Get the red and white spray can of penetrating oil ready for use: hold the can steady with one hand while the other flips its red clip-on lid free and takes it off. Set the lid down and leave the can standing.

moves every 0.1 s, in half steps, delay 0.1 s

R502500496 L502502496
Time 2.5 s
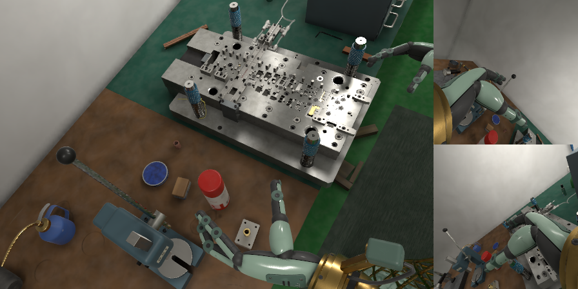C561 R566632346414515451453512587081t513490603i518589604m503590605e661644323 L492595274466515593594495535081t513510603i518411604m503411605e523598188

R489502494501500498500 L499510502
R472502489505500496500 L496522507496504500500
R446502482509500489500 L487544516491508500500
R420502472511498483500 L474566518489510499500
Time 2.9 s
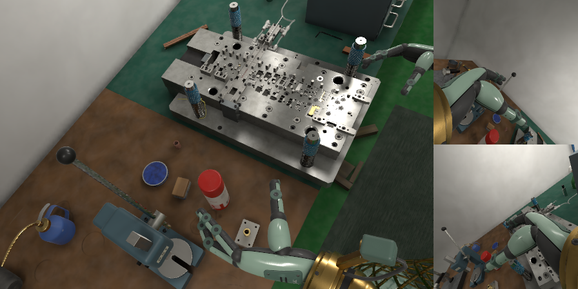C561 R559632344415521452453511588081t513490603i518589604m503590605e658639328 L491600276469518593595496532081t513510603i518411604m503411605e522599189

R402500466514498483500 L466580520488510498500
R398496465517500482500 L464582519487510499500
R400494466517500482500 L464580519487512499500
R402494466515500481500 L465580517487512499500
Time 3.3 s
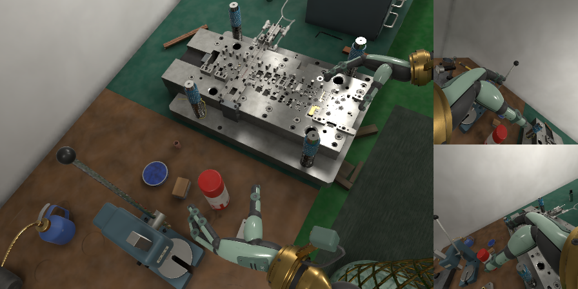C561 R537633338420538454453508588081t513490603i518589604m503590605e639621342 L483618282477528593597498525081t513510603i518411604m503411605e518605192

R402494466515500481500 L468580517487512499500
R402494466514500483500 L470580518485512498500
R401496464514500483500 L467578518485510498500
R403498465515500481500 L469578519487510499500
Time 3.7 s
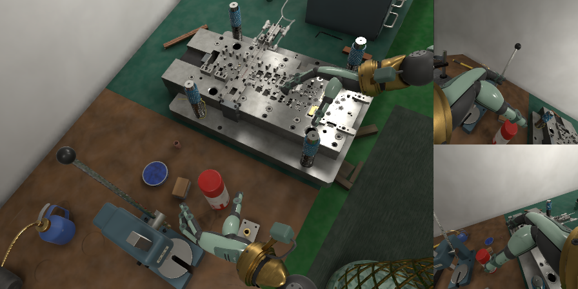C561 R515632331427554458453505588081t513490603i518589604m503590605e613605342 L475636287485538591599499516081t513510603i518411604m503411605e515611197

R403498465517500482500 L471580520487512499500
R406502464517500482500 L471580523487512499500
R410510464514498483500 L475576525487512499500e487536557
R416516465514498483500 L480572528487510499500e490536563
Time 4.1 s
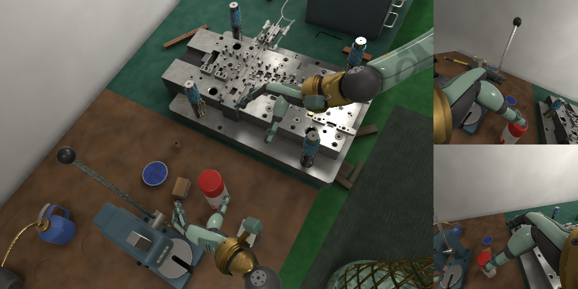C561 R493634325437569464453502588081t513490603i518589604m503590605e589599330 L467654293494547588600500507081t513510603i518411604m503411605e512617205

R439520469511500488500 L488558525488508500500e495532559
R467524477507500492500 L498538520493506501500e499520552
R493518487505500496500 L509520509496502500500e500510541
hold
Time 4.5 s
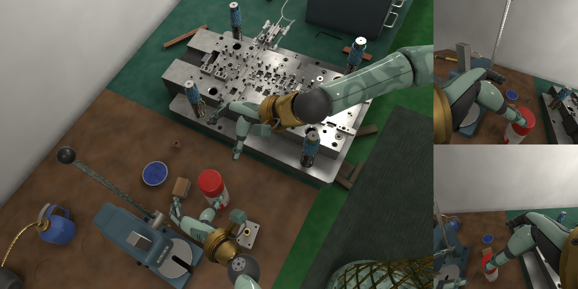C561 R481639321443576468452501588081t513490603i518589604m503590605e577602321 L464663298498553585600500502081t513510603i518411604m503411605e512621211

L514500496
hold
hold
hold
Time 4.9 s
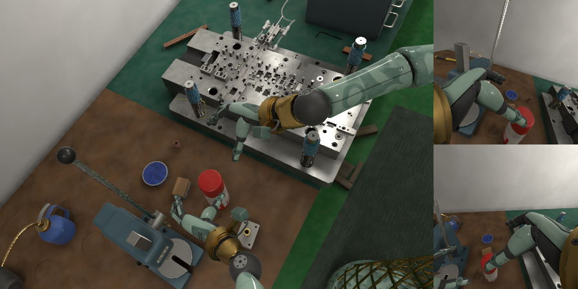C561 R482638320442575469452500588081t513490603i518589604m503590605e577601321 L465662297498553585600500502081t513510603i518411604m503411605e511621211

R508504498
L506510497
L506512497
L506510497
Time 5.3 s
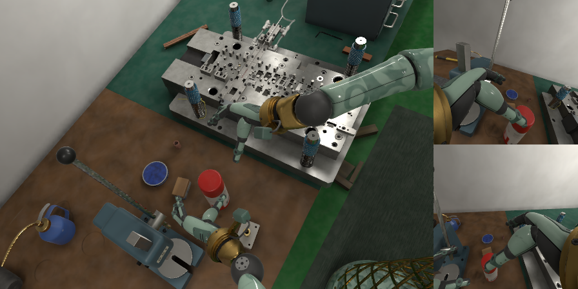C561 R482638320442576469452500588081t513490603i518589604m503590605e576602321 L465663297498553585600500502081t513510603i518411604m503411605e511622211

hold
hold
L509502496
hold
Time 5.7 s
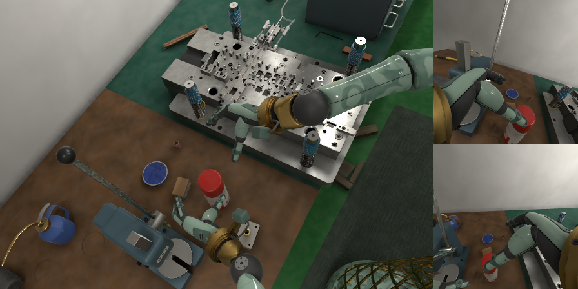C561 R481639320443576469452500588081t513490603i518589604m503590605e576602321 L465664297498553585600500503081t513510603i518411604m503411605e511622211

R514504496 L509504496
R515510494e483532493 L509512496e501514523
R514522496e483544493 L509524496e501526523
R514538496e482556492 L509536496e500538525
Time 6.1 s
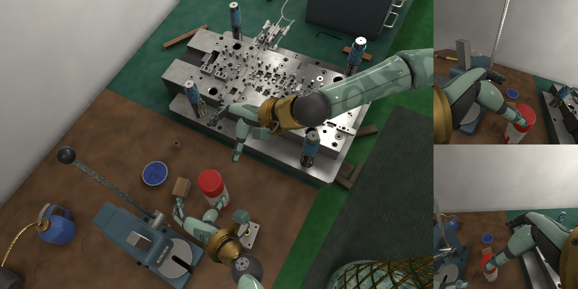C561 R482641320442575469452500588081t513490603i518589604m503590605e577604321 L465666297498553585600500502081t513510603i518411604m503411605e511624211

R511548497e482562492 L506548497e500548525
R510554499e482564492 L505554498e500554525
R508552498e483562493 L505552498e500552525
R508544498e484558491 L505544498e501544523
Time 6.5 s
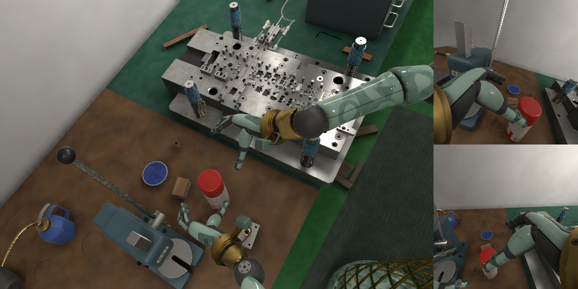C561 R482651320442575469452500588081t513490603i518589604m503590605e576614321 L465676297498553585600500503081t513510603i518411604m503411605e511635211

R510540499e486556492 L507540499e502540522
R511540497e488558493 L508542498e500542521
R514542496e488558493 L509542496e500544521
R514546496e486560492 L507544495e500548521
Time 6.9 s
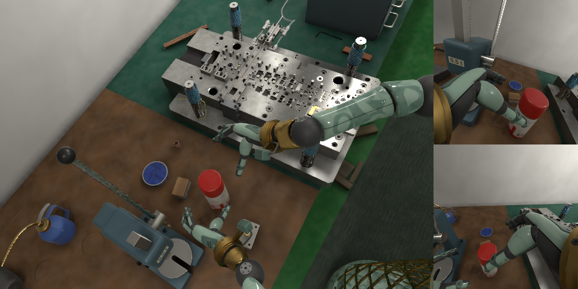C561 R482660320443576469452500588081t513490603i518589604m503590605e576623321 L465685297498553585600500503081t513510603i518411604m503411605e511643211

R511546497e486562492 L506546497e501550523
R511542497e483562493 L508544498e501546523
R511542497e485560494 L508544498e501544523
R511542497e486558492 L506542497e501542523
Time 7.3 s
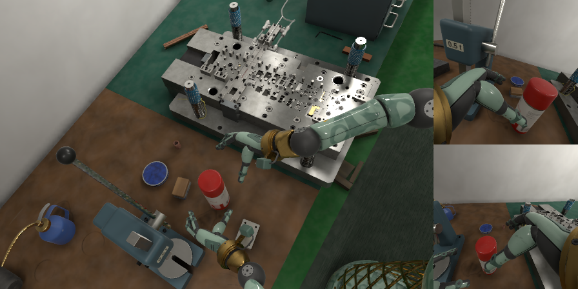C561 R482669320442575469452500588081t513490603i518589604m503590605e576632321 L465694297498553585600500503081t513510603i518411604m503411605e511653211

R511542497e486558492 L506540497e502542522
R510534499e486558492 L505534498e500538521
R510522499e486546492 L505522498e500526521
hold
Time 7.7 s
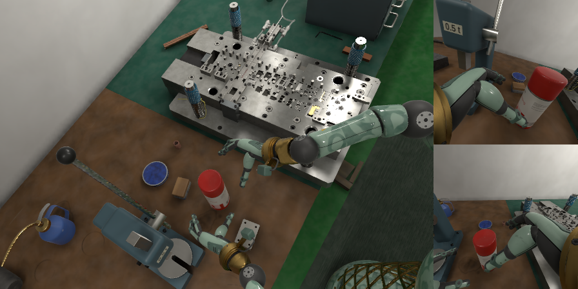C561 R482676320443576469452500588081t513490603i518589604m503590605e577640321 L465701297498553585600500502081t513510603i518411604m503411605e511659211

hold
hold
hold
R504512497499500502500 L510510508
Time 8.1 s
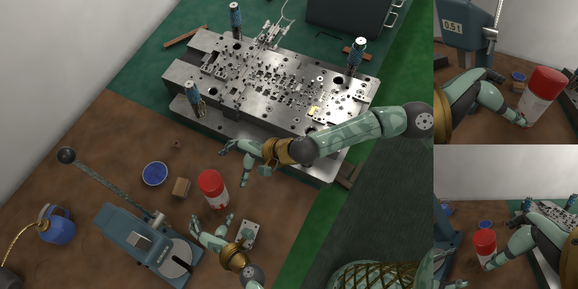C561 R482676320442575469452500588081t513490603i518589604m503590605e577640321 L465701297498553585600500503081t513510603i518411604m503411605e511659211

R496522500497500505500 L509516521
R484532500495498509500 L507526536
R473540499494498511500 L509532550
R469546494493498512500 L509536555
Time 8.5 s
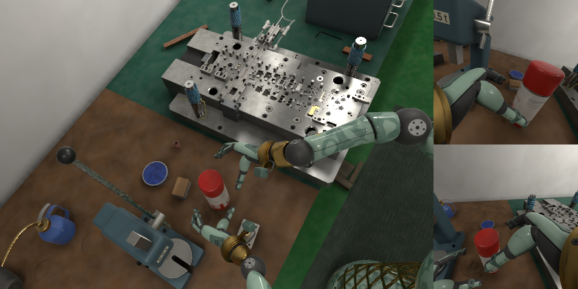C561 R477682320439571466451500587081t513490603i518589604m503590605e573646319 L466705305498553585600500502081t513510603i518411604m503411605e512663220

R472544489492498514500t500504501i500496501m500496500 L509536553t500496501i500504501m500504500
R477538483493498512500m500495500 L510532544m500505500
R486530481494498511500t500504501i500494501m500495500 L511528534t500496501i500506501m500505500
R499520481t500506500i500495500m500495500 L514520519t500494500i500505500m500505500
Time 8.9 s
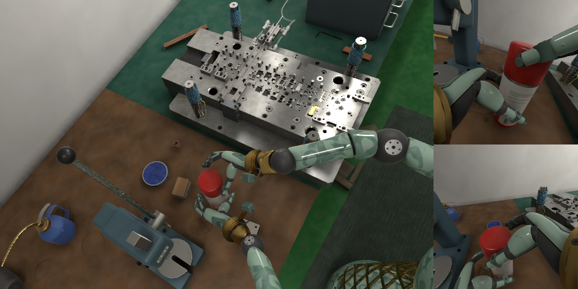C561 R467690319434564461450501586079t513493604i518584605m503585605e567656313 L465712317498553585600500502079t513506604i518416605m503415605e516670233

R513512484499500506500t500506500i500495500m500495500 L517510507498500499500t500494500i500505500m500505500
Rt499500500i500496500m500495500 L517504494i500504500m500505500
Rt500498500i500496500m500495500 Lt500495500i500504500m500505500
R531500490500500500500i500496500m500495500 Lt500495500i500504500m500505500
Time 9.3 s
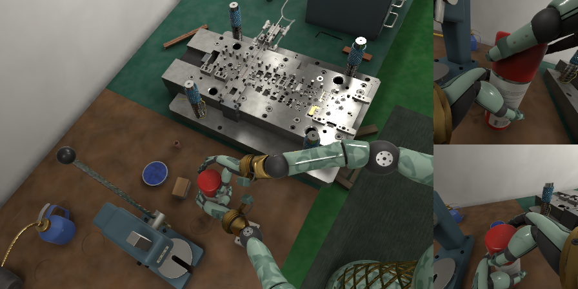C561 R465691318433562460449501586071t512495604i518578605m504579605e565659311 L466713320498553585600500502066t513500604i518422605m504421605e518670236

Ri500496500m500495500 L517508482t500495500i500504500m500505500
Ri500496500m500495500 Lt500495500i500504500m500505500
Ri500496500m500495500 Lt500494500m500502500
Ri500496500m500495500 L515508485t500480499i500511500m500506499
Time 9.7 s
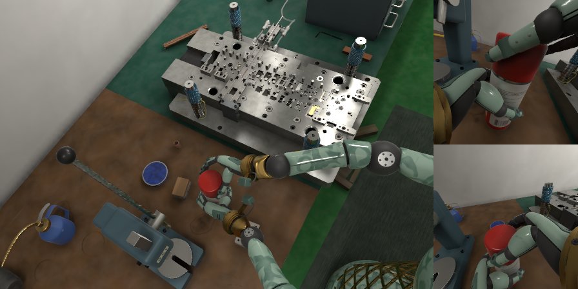C561 R465691318433562460449501586066t513495604i518573605m504574605e565659311 L466713319498553585600500502059t513496604i518426605m504424605e518671237

Ri500496500m500501500 Lt501467495i499519499m500511499
Rt500506501m500498500 Lt501464493i499522498m500513498
Rt500521501i500489499m500493499 Lt502463492i499524497m500515498
R525498491507500504500t501534499i499480497m500488498 Lm500515498
R525496491512502507500t502537497i499476496m500487497
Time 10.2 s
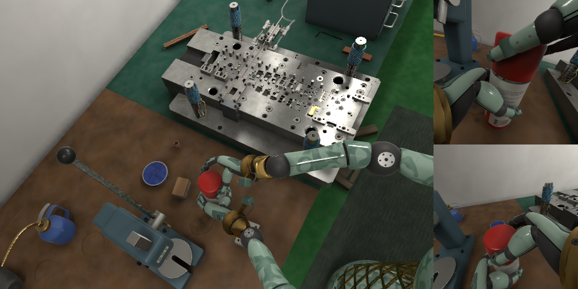C561 R465691317433562460449500586061t513499605i518571605m504573605e565658311 L466713319498553585600500502055t514493604i518428605m504425605e518671236

R524496493518502510500t501536496i499475495m500485497
R523494495518500512500
R524490493518500512500
R524486490517500511500
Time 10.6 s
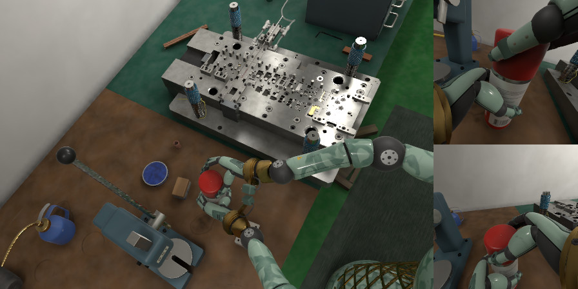C561 R466689317428562468450486585059t513500605i517571605m503572605e567655313 L466713319498553585600500502055t514493605i518428605m504425605e518671237

R520474493512500507500
R518464496504500500500
R516462500494500494500
R513466501486500492500
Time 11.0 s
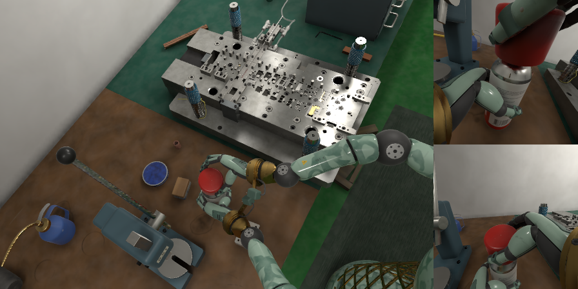C561 R467682317426561472451479584059t513500605i517571605m503572605e568650313 L466713319498553585600500502055t514493605i518428605m504425605e518671237

R515476497488500493500
R517488494491500495500
hold
R519504495t499536496 L517508486
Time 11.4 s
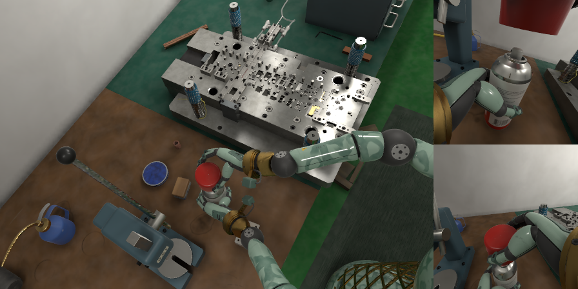C561 R466677317429562467450488586059t513500605i517571605m503572605e567648312 L466713319498553585600500502055t514493605i518428605m504425605e518671237

hold
Lt501464492
Lt500472495i500517498m500512498
R523504496 Lt500490500i500506500m500504500
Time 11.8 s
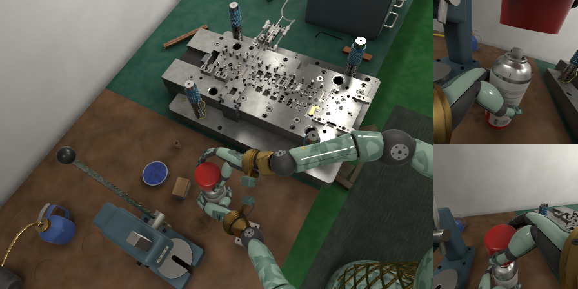C561 R466677317429562467450488586059t511500605i517571605m503572605e567648312 L466713319498553585600500502055t514493605i518428605m504425605e518671236

R527502497499504502500 Lt500501500i500499500m500499500
R532502500499506502500 Lt500502500i499498500m500498500
R537504502498510499500 Lt500503500i499498500m500497500
R542506507498514499500 Lt500503500i500497500m500496500
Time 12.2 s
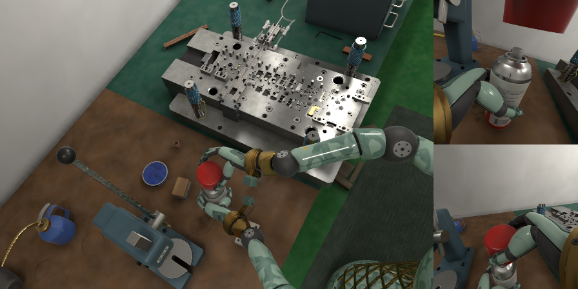C561 R468677318428562469453489587059t511500605i517571605m503572605e570645314 L466713319498553585600500502060t514496604i518425605m504423605e518671236

R546510512497516501500 L515504485t499513499i500489500m500489500
R551516515497520501500 L514496474t499514498i500485498m499489500
R554524514498524499500 L513486459t499510499i500487497
R554534514496528498500 L511474440i500495499
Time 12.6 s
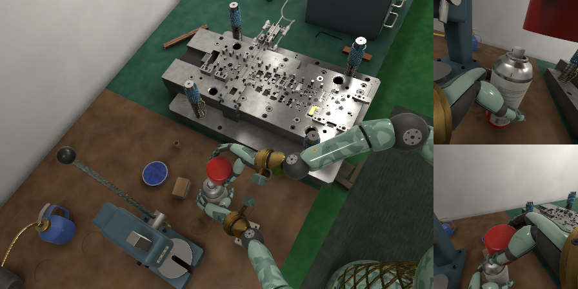C561 R476679322423561478465490593059t511500605i517571605m503572605e574640317 L466712317498553585600500502081t513508603i518412604m504412605e516669231

R551546515496530500500t502535496 L511464422500500500500i500500501
R547558514496532500500 L510464416
R541566513495534497500e473556499 L508468424i500503501
R533574511495536497500e472576501 L506480444
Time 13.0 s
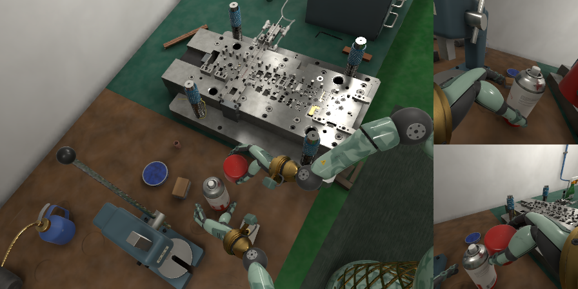C561 R485688326420560494488493599059t511500605i517571605m503572605e573644319 L467704302498553585600500502081t513510603i518411604m503410605e511661214

R526578510494536499500e471594498 L504492463
R520580509494536499500e475602488 L502500483
R517578507496536500500e476602473 Li500497499e500502512
R516578504496534498500e479596459
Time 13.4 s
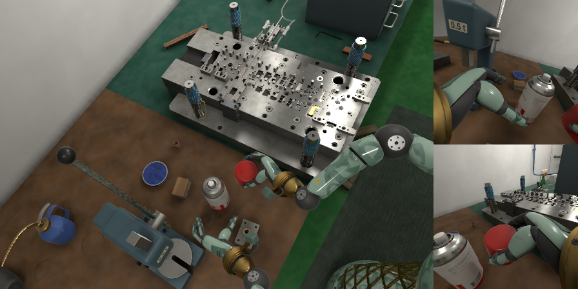C561 R489705328422561513515497599059t511500605i517571605m503572605e568663317 L467701295498553585600500502081t513511603i518414605m503410605e511659210

R515576502495532497500e481584444
R514564499496522500500e488566448
R515548497499510502500e494548460
R514532499
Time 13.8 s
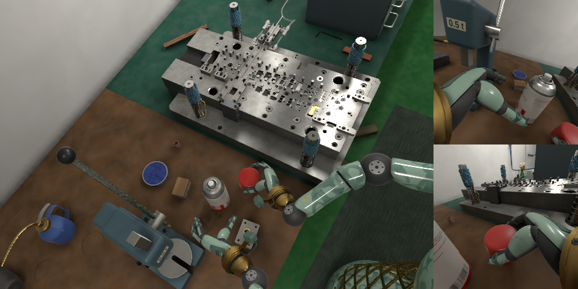C561 R491720329426562527534500594059t511500605i517571605m503572605e566677309 L466702295499553585600499502081t513510603i518412604m503410605e511659209

R512516500500500500500t502527499i500482498m501490499
R512506500t501509501i500494500m500496500 L508500498
R511504497t499499500i500501500m500501500
Rt499498500i499502500m500502500
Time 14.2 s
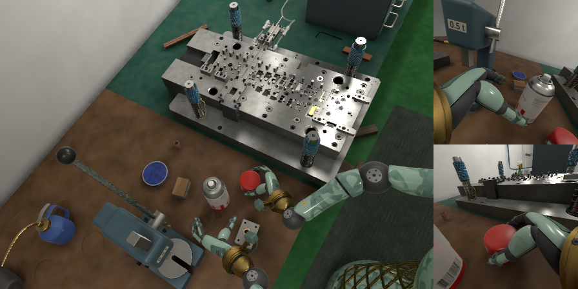C561 R491724329426562528535499594061t513499605i517571605m503573605e566678308 L467701295498553585600500502081t513510603i518412604m503410605e511659209

Rt499497500i499503500m500503500
Rt499497500i500504500m500504500
Rt500493499i500514500m500515500
R508500502
